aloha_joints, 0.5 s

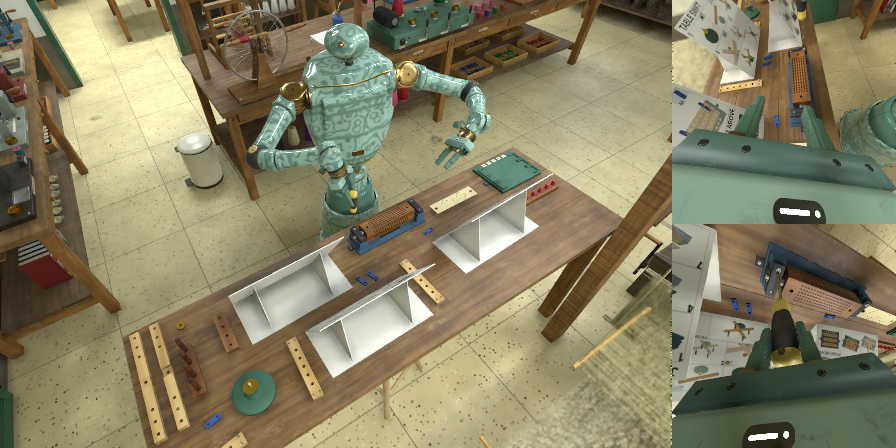R joints 76 45 -66 111 103 -96 43, 505 -144 248, 27 30 -91, -74 67 0, 33. L joints 35 69 -29 111 -82 65 -95, 464 243 272, 29 -80 -53, -92 -9 -37, 52. Torso joints 349. Base. Camera 1501 -458 1279, -65 16 -74, 30 95 -6
[0.611, 1.207, -0.501, 1.937, -1.434, 1.130, -1.656, 0.48, 1.327, 0.777, -1.153, 1.932, 1.796, -1.681, 0.751, 0.30, 0.349, 0.000, 0.000, 0.000]

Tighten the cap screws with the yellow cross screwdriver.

[0.614, 1.203, -0.503, 1.934, -1.436, 1.132, -1.656, 0.48, 1.313, 0.754, -1.162, 1.903, 1.779, -1.673, 0.740, 0.14, 0.348, 0.000, 0.000, 0.000]
